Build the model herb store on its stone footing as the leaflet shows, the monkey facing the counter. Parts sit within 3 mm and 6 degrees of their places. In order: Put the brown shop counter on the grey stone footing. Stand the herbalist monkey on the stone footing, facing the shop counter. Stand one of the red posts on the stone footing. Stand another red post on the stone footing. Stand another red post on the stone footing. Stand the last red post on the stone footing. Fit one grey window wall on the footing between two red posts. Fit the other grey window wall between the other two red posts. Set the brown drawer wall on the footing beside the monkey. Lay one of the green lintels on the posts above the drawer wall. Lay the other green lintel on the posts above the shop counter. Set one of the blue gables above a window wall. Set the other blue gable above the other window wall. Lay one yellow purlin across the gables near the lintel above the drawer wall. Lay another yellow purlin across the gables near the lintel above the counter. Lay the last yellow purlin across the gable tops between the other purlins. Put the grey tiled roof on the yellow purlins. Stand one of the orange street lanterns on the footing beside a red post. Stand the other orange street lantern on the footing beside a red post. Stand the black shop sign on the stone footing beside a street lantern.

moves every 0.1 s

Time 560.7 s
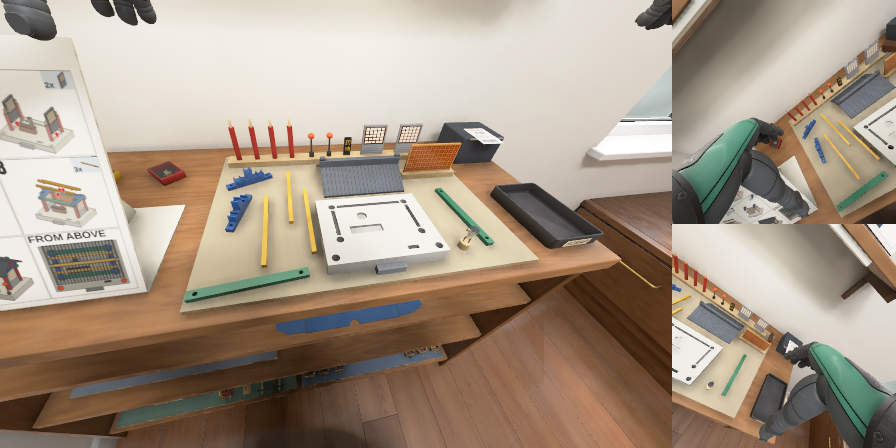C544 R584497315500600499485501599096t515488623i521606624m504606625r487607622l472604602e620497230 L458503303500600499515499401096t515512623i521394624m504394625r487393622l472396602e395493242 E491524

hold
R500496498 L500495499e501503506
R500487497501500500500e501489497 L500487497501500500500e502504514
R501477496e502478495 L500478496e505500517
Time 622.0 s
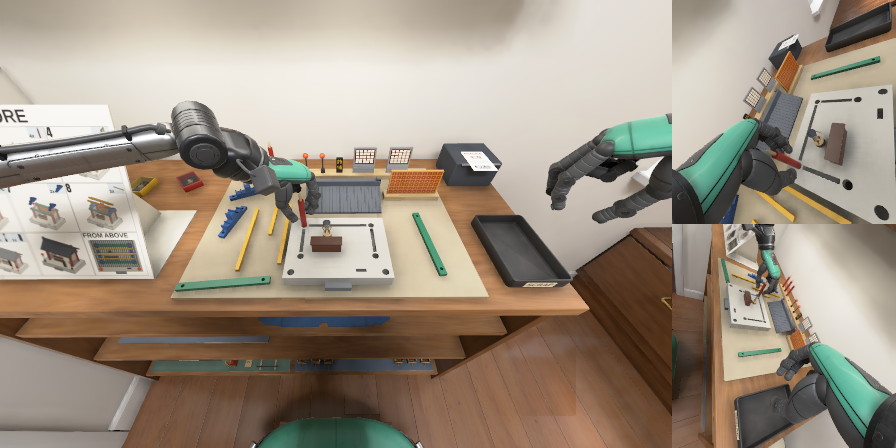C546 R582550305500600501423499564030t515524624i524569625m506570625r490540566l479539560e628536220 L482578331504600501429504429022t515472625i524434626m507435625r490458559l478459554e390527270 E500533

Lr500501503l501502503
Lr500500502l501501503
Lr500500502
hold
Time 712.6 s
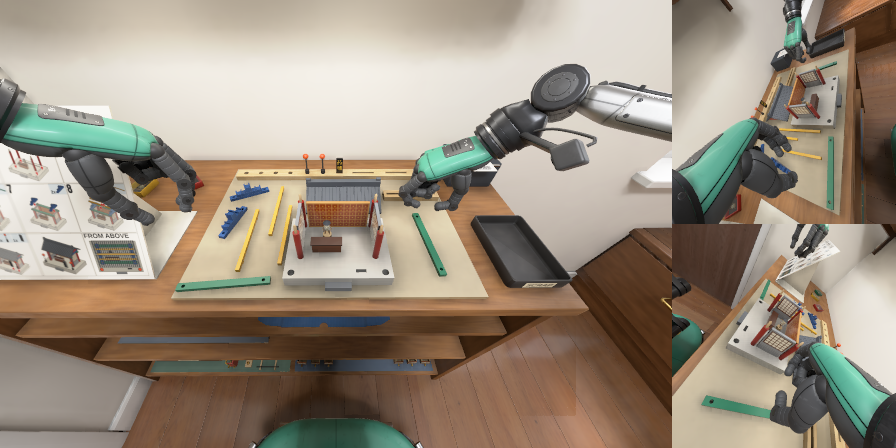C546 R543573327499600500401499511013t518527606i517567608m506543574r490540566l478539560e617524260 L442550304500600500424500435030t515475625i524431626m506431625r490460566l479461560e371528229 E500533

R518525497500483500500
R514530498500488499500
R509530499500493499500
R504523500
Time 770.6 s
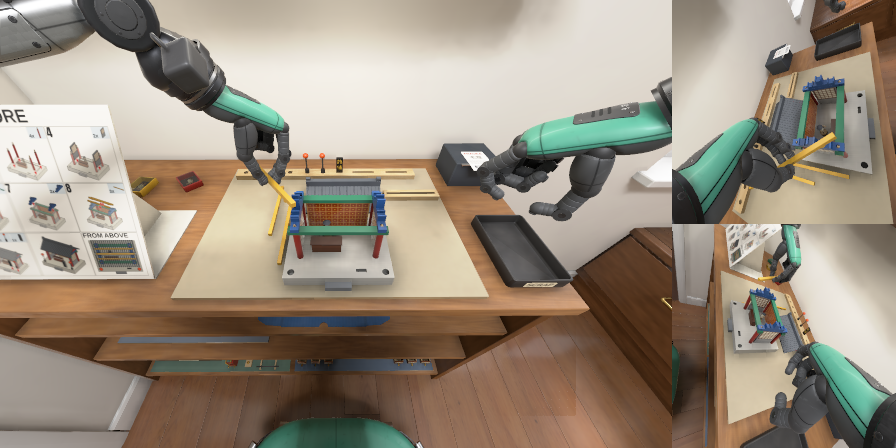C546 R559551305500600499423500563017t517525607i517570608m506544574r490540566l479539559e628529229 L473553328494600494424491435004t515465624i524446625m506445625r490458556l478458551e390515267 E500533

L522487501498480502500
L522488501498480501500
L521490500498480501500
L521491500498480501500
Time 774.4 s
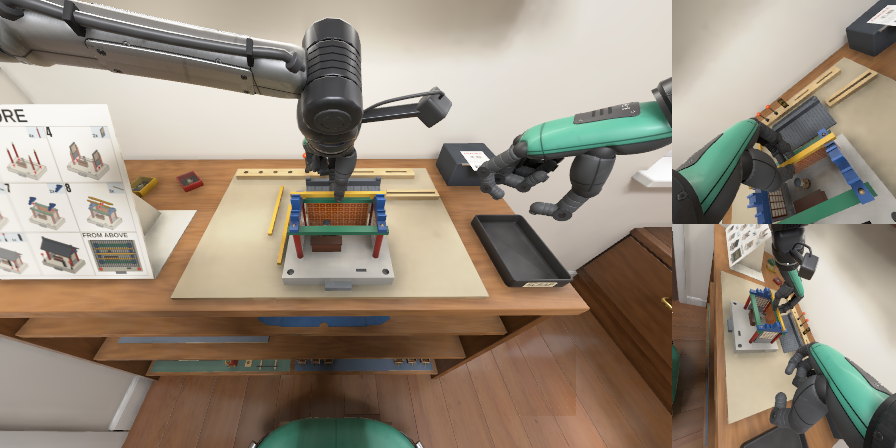C546 R559550305500600499423500563017t517525607i517570608m506544574r490540566l479539559e628529229 L500563328498600499504499400004t515465624i524446625m506445625r490458556l478458551e420500282 E500533

hold
Lt501493498i499503499m500503499r500499500
Lt500498500i500501500m500501500r500499500
Lt500501500i500499500m500499500r500501500
Lt500501500i500499500m500499500r500501500
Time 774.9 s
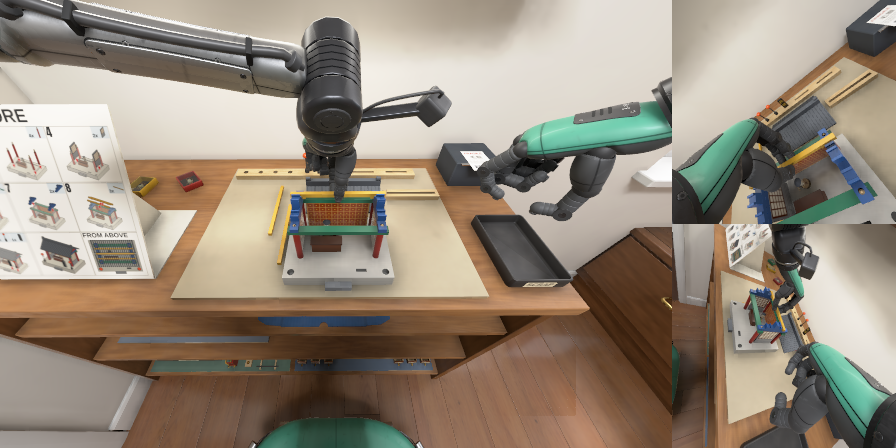C546 R559550305500600499423500563017t517525607i517570608m506544574r490540566l479539559e628529229 L500563328498600498504498400006t515466624i524445626m506445626r490458556l478458551e420500282 E500533

Lt500502500i500498500m500498500
Lt500502500i500497500m500497500
L500500500t500506500i500492500m500492500r500500502l500501501
Lt500504500i500492500r500500504l500501503
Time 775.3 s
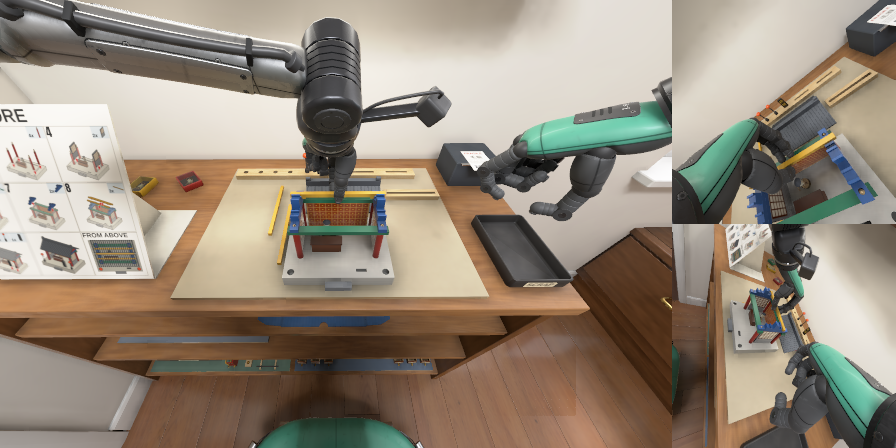C546 R559550305500600499423500563017t517525607i517570608m506544574r490540566l479539559e628529229 L500563328498600498504498400013t515469624i524441626m506441626r490458557l478459551e420500282 E500533

Lt500502500r500501503l500501503
Lr500501506l501501505
hold
Lr500500504l500500503
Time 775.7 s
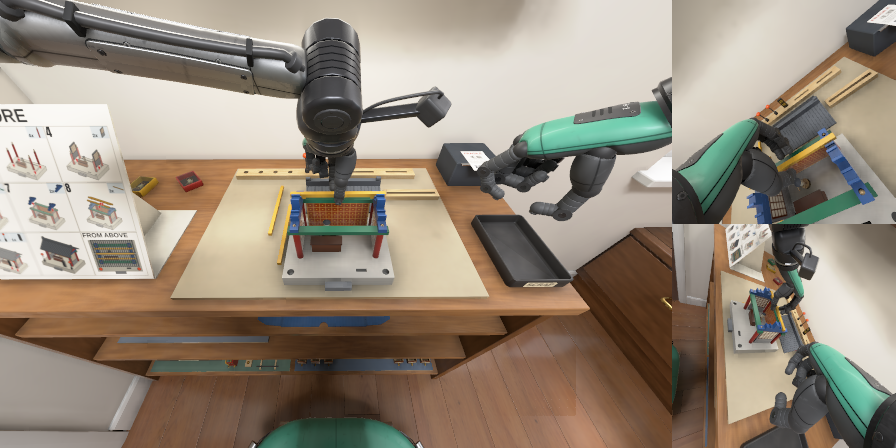C546 R559550305500600499423500563017t517525607i517570608m506544574r490540566l479539559e628529229 L500563328498600498504498400020t515471624i524436626m506436626r490460563l479460557e420500282 E500533

Lr500500502l500500502
Lr500500502
hold
L500498500l500500501
L499489500e500493496
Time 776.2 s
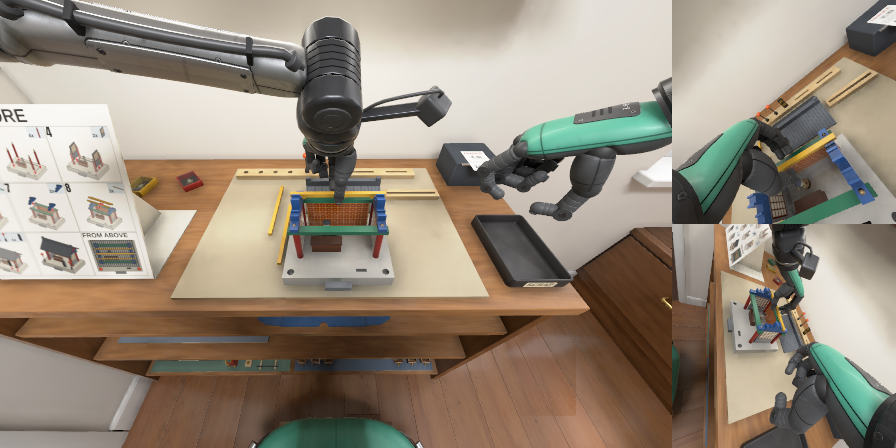C546 R559550305500600499423500563017t517525607i517570608m506544574r490540566l479539559e628529229 L500562328498600498504498400020t515471624i524436626m506436626r490459566l478460559e420500282 E500533

L498481500500502500500
L495481503500507500500
L491487507500513500500
L487494510501517500500
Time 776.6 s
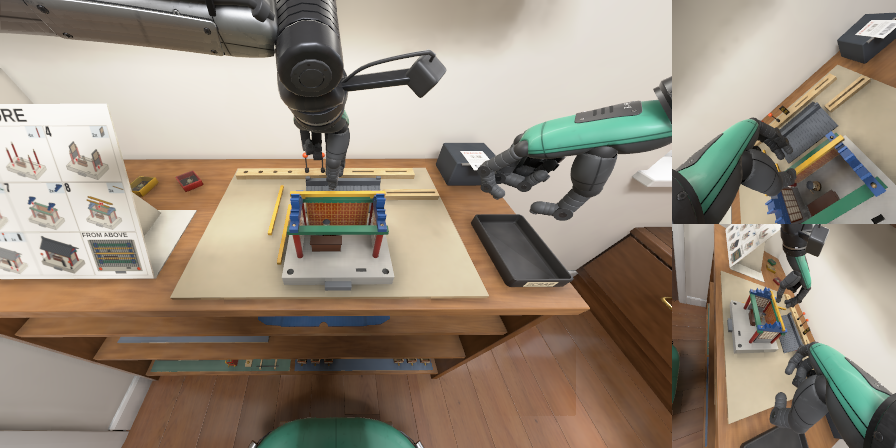C546 R559550305500600499423500563017t517525607i517570608m506544574r490540566l479539559e628529229 L498555330498600499491498400020t515471624i524436626m506436626r490459566l478460559e416498279 E500533

L485500511501519500500
L485504511500519500500
L485505511500519499500e478513493
L485506511500519499500
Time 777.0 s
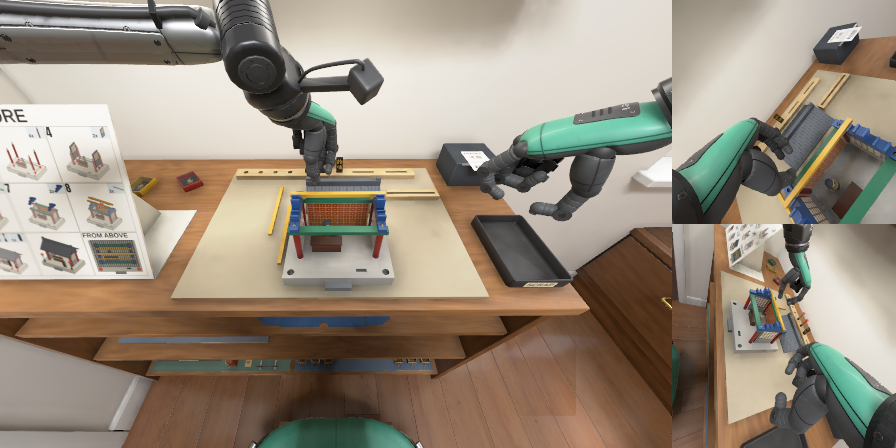C546 R559551305500600499423500563017t517525607i517570608m506544574r490540566l479539559e628529229 L492557335499600500463499407020t515471624i524436626m506436626r490459566l478460559e406504277 E500533

L484507511501519499500
L484510511501519500500
L485510512500519500500
L485510512500519500500
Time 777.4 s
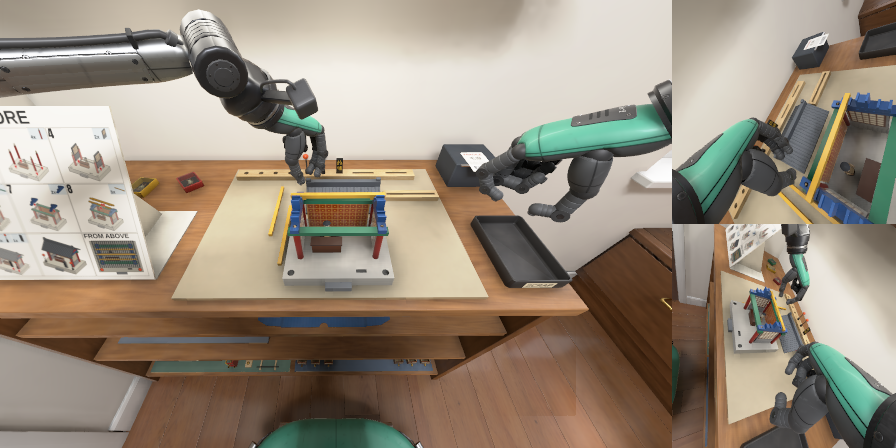C546 R559551305500600499423500563017t517525607i517570608m506544574r490540566l479539559e628529229 L485562340499600500439499421020t515471624i524436626m506436626r490459566l478460559e399511275 E500533

L484510512500519500500
L484511512501519499500
L484512512501519499500
L484513512500519500500
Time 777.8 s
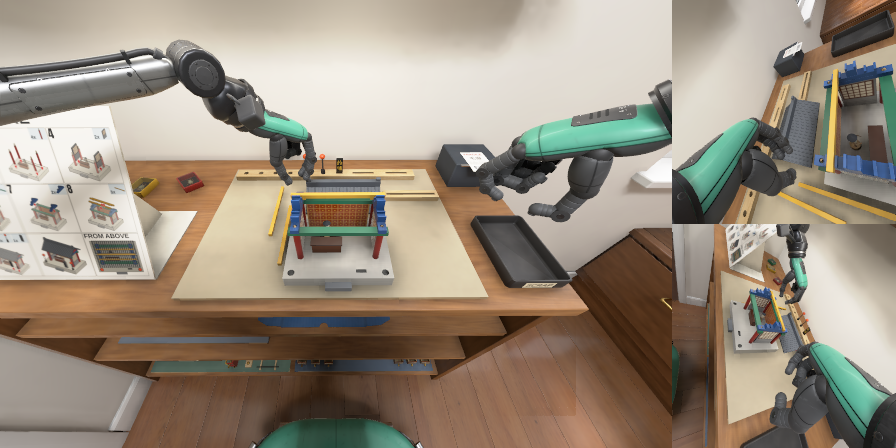C546 R559551305500600499423500563017t517525607i517570608m506544574r490540566l479539559e628529229 L478566346500600501420501440020t515471624i524436626m506436626r490459566l478460559e396519275 E500533

L484513512500519500500e501513504
L485513511500519500500e503512505
L484513512500519500500e505513506
L484514512500520500500
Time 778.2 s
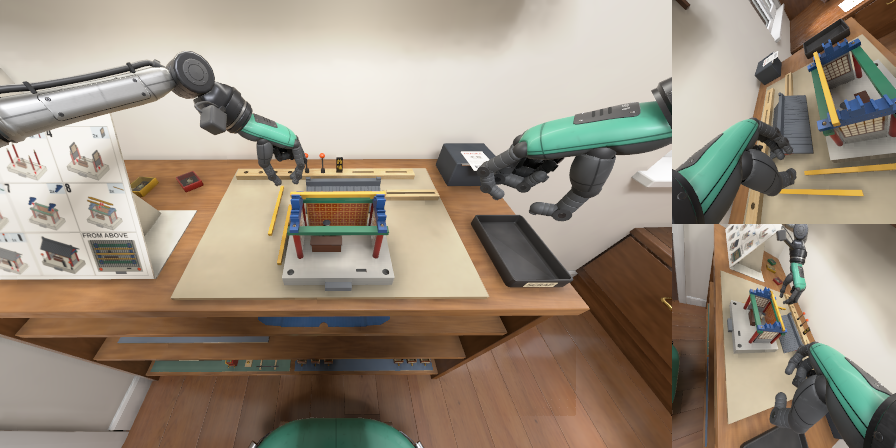C546 R559551305500600499423500563017t517525607i517570608m506544574r490540566l479539559e628529229 L472572351501600500406501465020t515471624i524436626m506436626r490459566l478460559e398524277 E500533

L485515512500520500500
L485517512500519500500
L486517511500518499500
L487518509500516499500
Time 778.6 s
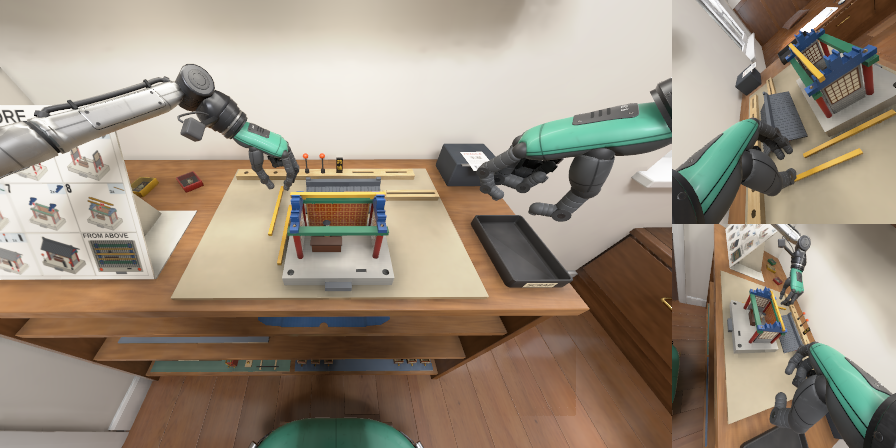C546 R559551305500600499423500563017t517525607i517570608m506544574r490540566l479539559e628529229 L466579355502600500400502491020t515471624i524436626m506436626r490459566l478460559e403531281 E500533

L490518507501512500500
L494517504501506501500
L498514502
L499508500500500500500
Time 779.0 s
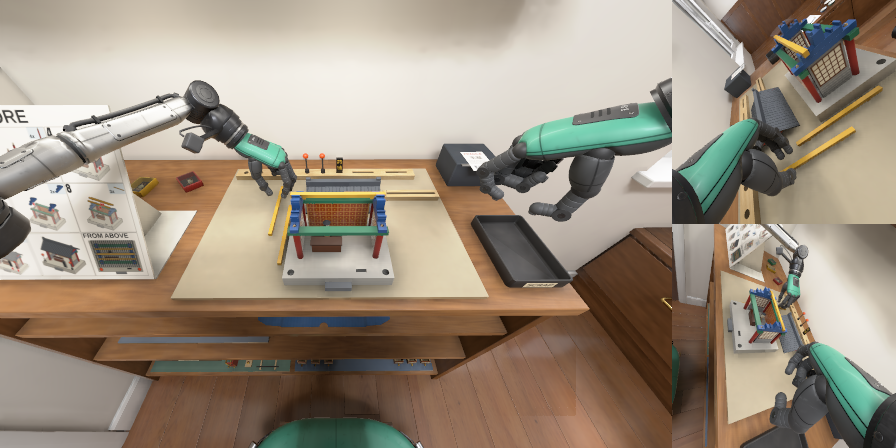C546 R559551305500600499423500563017t517525607i517570608m506544574r490540566l479539559e628529229 L464586357502600500400502499020t515471624i524436626m506436626r490459566l478460559e407535284 E500533

hold
hold
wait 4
L501505501500500501500
L501511501500500503500
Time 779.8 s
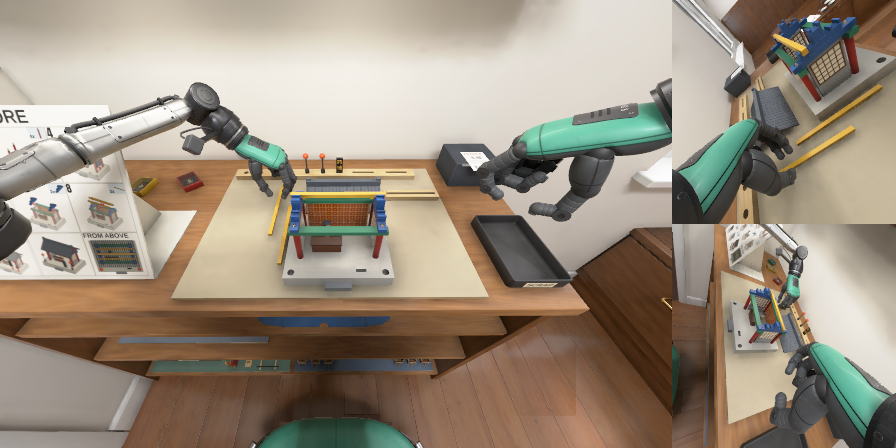C546 R559551305500600499423500563017t517525607i517570608m506544574r490540566l479539559e628529229 L464587357502600500400502499020t515471624i524436626m506436626r490459566l478460559e407535284 E500533

L501513501e504501503
L500511500e502501502
hold
L500502499
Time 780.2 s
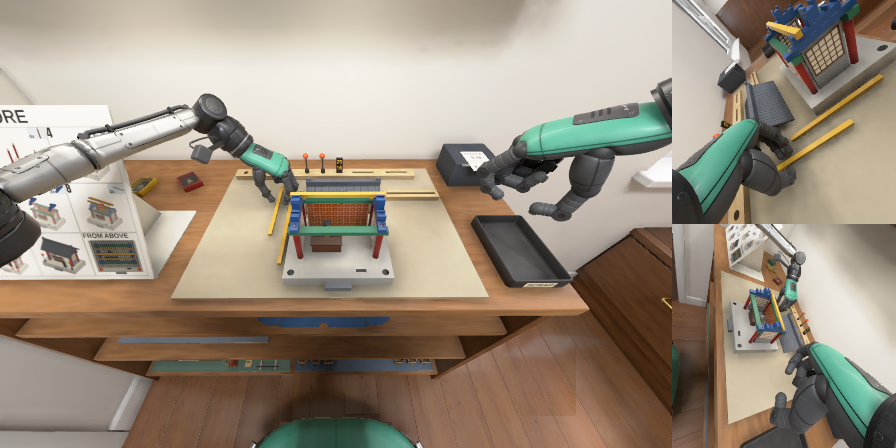C546 R559551305500600499423500563017t517525607i517570608m506544574r490540566l479539559e628529229 L464591357499600500400499500020t515471624i524436626m506436626r490459566l478460559e408536284 E500533

L500500500
Lt500495500i499506500m500506500
hold
Lt500495500i500506500m500506500
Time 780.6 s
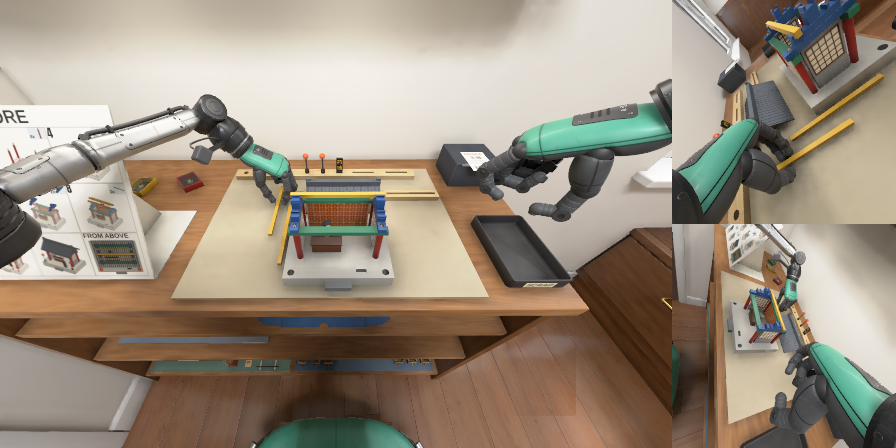C546 R559551305500600499423500563017t517525607i517570608m506544574r490540566l479539559e628529229 L464592357500600500400500499013t515468624i524440626m506440626r490459566l478460559e408536284 E500533

Lt500495500i500506500m500506500
Lt500495500i500506500m500506500
Lt500495500i500507499m500506499
Lt501496498i499503498m500502498
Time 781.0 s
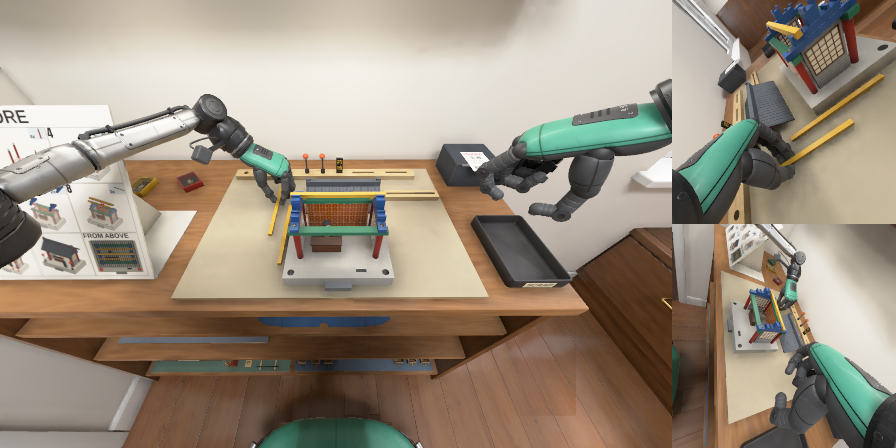C546 R559551305500600499423500563017t517525607i517570608m506544574r490540566l479539559e628529229 L464591357500600500400500499005t515465625i524445626m506445627r490459566l478460559e408536284 E500533

Lt501491496i499503498m500503497r500500497l501500498
Lt501488495i499503498m500504497
Lt501489497r500500497l501500497
Li499505498r500500497
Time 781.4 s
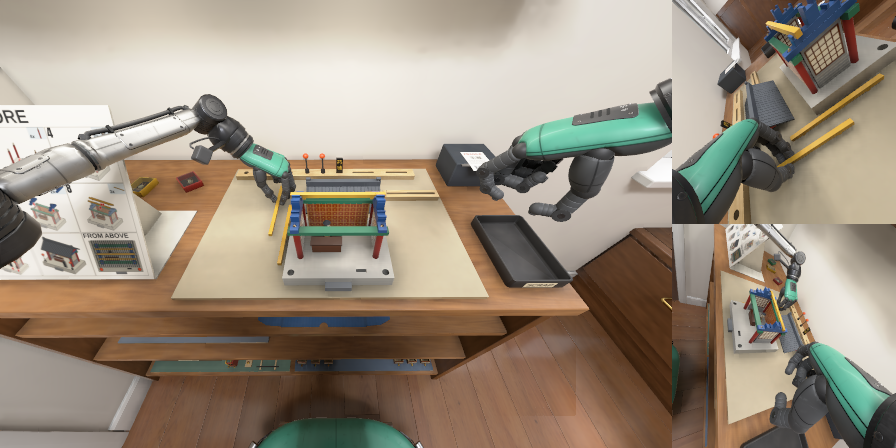C546 R559551305500600499423500563017t517525607i517570608m506544574r490540566l479539559e628529229 L464591357500600500400500499004t515464624i524445625m507445625r490460563l479460557e408536284 E500533

Lr500500497l500500498
Lr500500497l500500498
hold
Lr500500497l500499498
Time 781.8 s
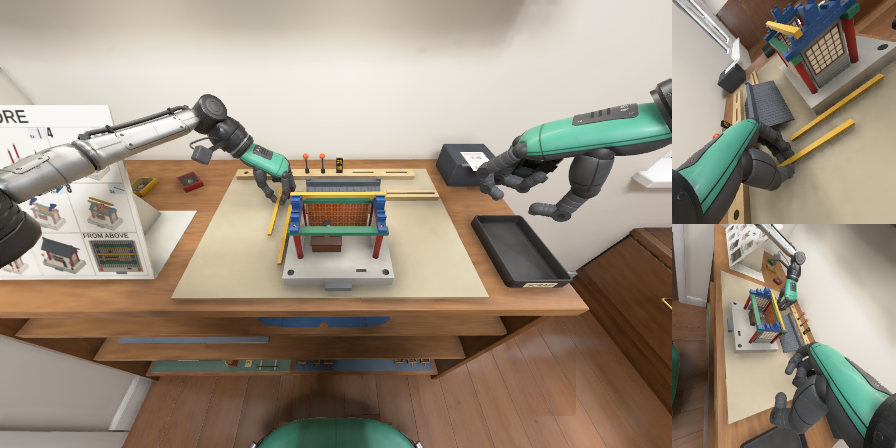C546 R559551305500600499423500563017t517525607i517570608m506544574r490540566l479539559e628529229 L464591357500600500400500499004t515464624i524445625m507445625r490460560l479460554e408536284 E500533

L500495499
L500487499r500499498l500499498
L501476498
L503464495
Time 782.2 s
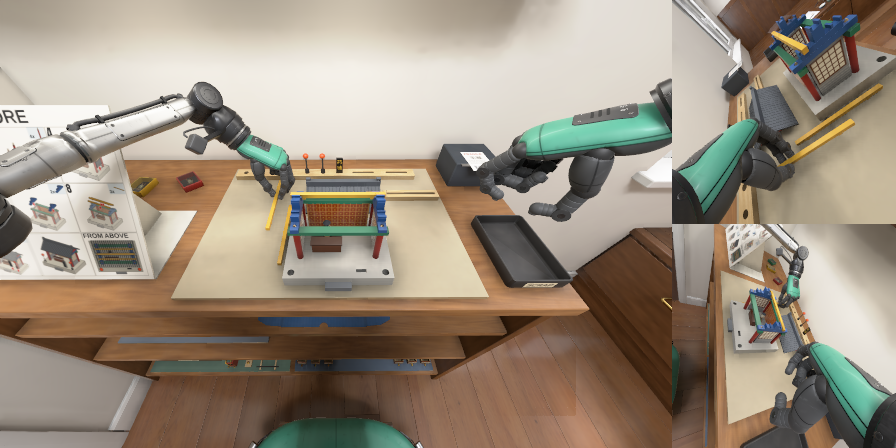C546 R559551305500600499423500563017t517525607i517570608m506544574r490540566l479539559e628529229 L464584357500600500400500499004t515464624i524445625m507445625r491459557l478459552e407534284 E500533

L507455491r499499499l500499499e495480497
L511451485e494477496
L514450479e492478494
L517453475r500499499e492480493
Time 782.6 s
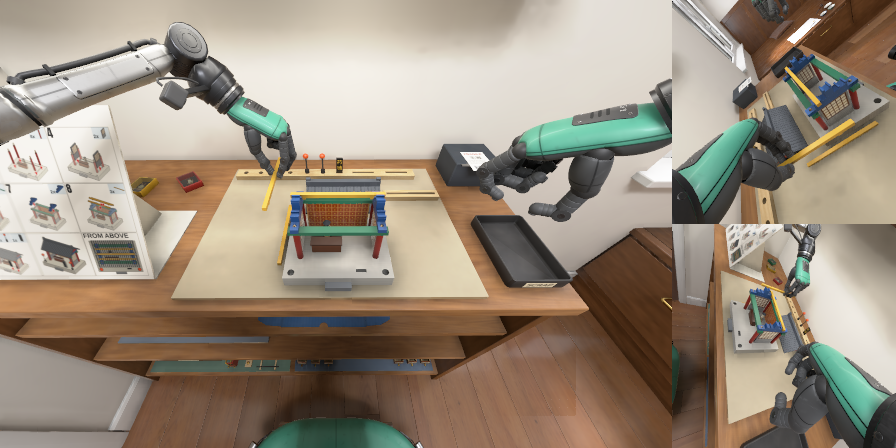C546 R559551305500600499423500563017t517525607i517570608m506544574r490540566l479539559e628529229 L469564350499600500400499499004t515464624i524445625m507445625r490458557l478458551e404525282 E500533

L519458473499497500500e492481492
L519464474499490501500
L517471476499485501500
L514479479499482502500
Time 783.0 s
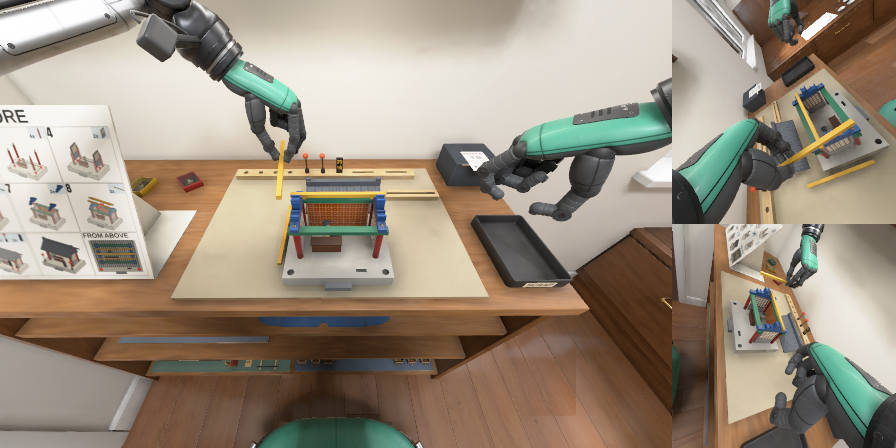C546 R559551305500600499423500563017t517525607i517570608m506544574r490540566l479539559e628529229 L476550339498600499401498484004t515464624i524445625m507445625r490457556l478458551e400518278 E500533

L512485483499481502500
L512488485499481502500
L511489486499481502500e497483491
L510491487499480502500
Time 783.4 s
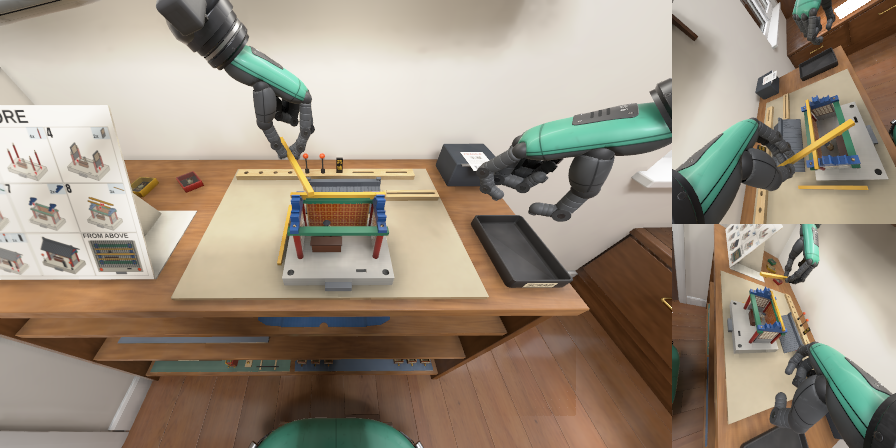C546 R559551305500600499423500563017t517525607i517570608m506544574r490540566l479539559e628529229 L481545333495600497410494457004t515464624i524445625m507445625r490457556l478458551e398512274 E500533

L509492488499480502500
L508494488498481502500
L508494489498481502500
L508496490498481502500
